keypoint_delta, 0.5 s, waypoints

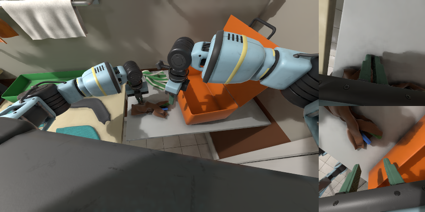R 67 388 298, 1 100 1, 45 -1 89, 50. L -116 515 374, 0 100 0, 98 0 22, 6. Base. Head 9 57. Camera 1307, 0 84 54, 100 0 0

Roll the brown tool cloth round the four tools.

R499500500 L498494496495500499505500501 B500500500 E500500
